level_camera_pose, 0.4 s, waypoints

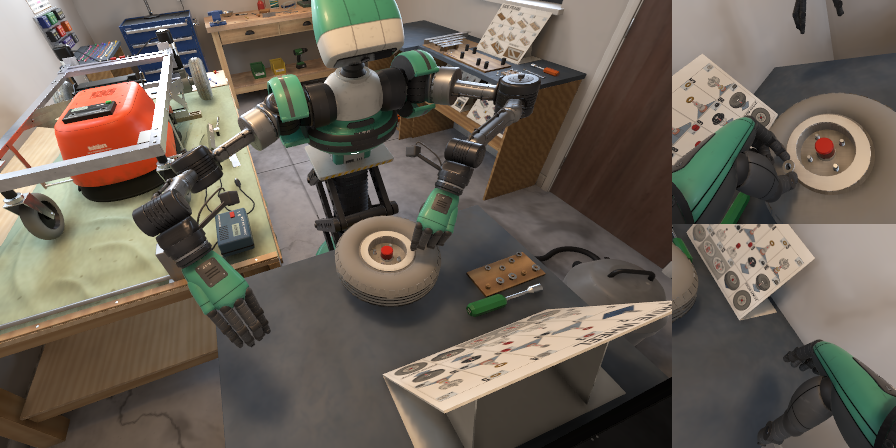R -203 496 305, 0 100 0, 74 0 -68, 95, tips 15 -8 124, 21 102 126, 4 102 125, -12 103 122, -27 100 104. L 147 545 500, -22 98 4, 41 5 91, 7, tips 15 -30 124, 15 -61 125, 6 -44 73, -10 -40 64, -22 -39 58. Base. Camera 690, -5 69 73, 100 7 0
R449624326500600500574500432095t500500500i500500500m500500500r500500500l500500500 L537636375478598504541505591007t500500500i500500500m500500500r500500500l500500500 B500500500

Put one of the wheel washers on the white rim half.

Rt500499500i500501499l500501499 L521637378478598504541505591005t500498500i500502500
